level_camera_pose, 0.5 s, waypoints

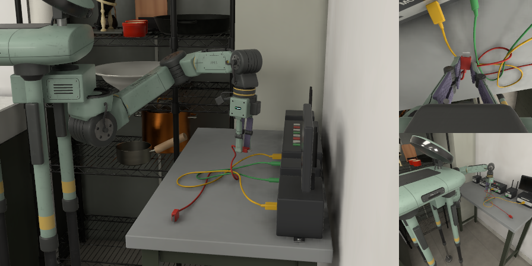R 118 468 1538, -4 100 3, -44 1 -90, 20. Base. Camera 1426, 0 27 96, 100 1 0
R529617634496600503456501410020 B500500500

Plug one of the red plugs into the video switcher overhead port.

R545619666495600504488503401000
